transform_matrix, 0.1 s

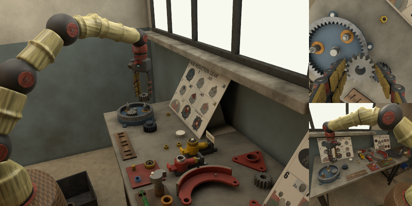R 748 185 963, -2 0 -100, 34 -94 0, 57. Camera 21 -829 1432, 57 73 -39, 76 -64 -8
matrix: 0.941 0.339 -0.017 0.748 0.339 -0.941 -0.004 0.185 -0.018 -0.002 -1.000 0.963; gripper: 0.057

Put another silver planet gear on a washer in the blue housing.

matrix: 0.943 0.331 -0.009 0.782 0.331 -0.943 0.005 0.229 -0.007 -0.008 -1.000 0.951; gripper: 0.047
